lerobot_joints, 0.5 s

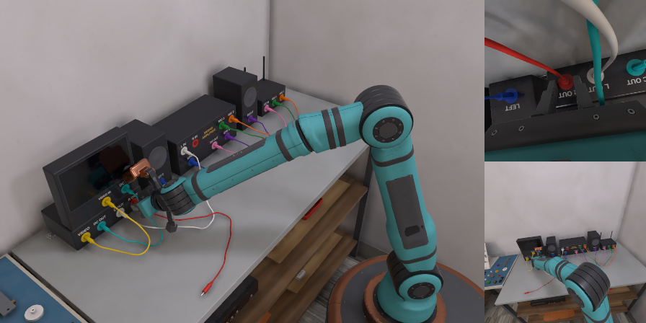R joints -34 14 106 -73 32 94, 817 379 40, 83 -5 -56, 6 100 0, 29. Camera -19 1035 955, 46 -66 -60, -83 -56 -2
{"j1.pos": -34.3, "j2.pos": 14.4, "j3.pos": 105.7, "j4.pos": -73.0, "j5.pos": 31.9, "j6.pos": 93.7, "grip.pos": 26}

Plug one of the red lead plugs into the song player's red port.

{"j1.pos": -36.9, "j2.pos": 9.1, "j3.pos": 108.4, "j4.pos": -70.1, "j5.pos": 33.8, "j6.pos": 90.3, "grip.pos": 26}
